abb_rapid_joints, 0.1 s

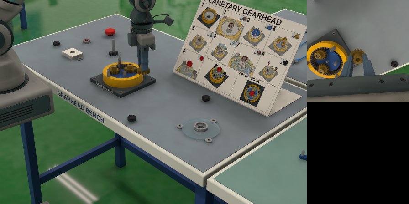R joints 23 27 2 117 -2 35 -2, 477 -158 112, 1 -1 -100, -29 -96 0, 21. Torso joints 573. Base. Camera -394 -1373 843, 52 69 -50, 80 -60 1
MoveAbsJ [22.5,27.0,2.2,116.8,-2.1,35.4,-2.2], vmax, fine, tool0;
g_MoveTo 21.3;
Set_torso [573.5];
Set_base [0.0,0.0,0.0];

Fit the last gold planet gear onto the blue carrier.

MoveAbsJ [16.7,24.4,3.6,122.6,-2.6,32.8,1.6], vmax, fine, tool0;
g_MoveTo 0.0;
Set_base [-0.2,0.0,0.0];
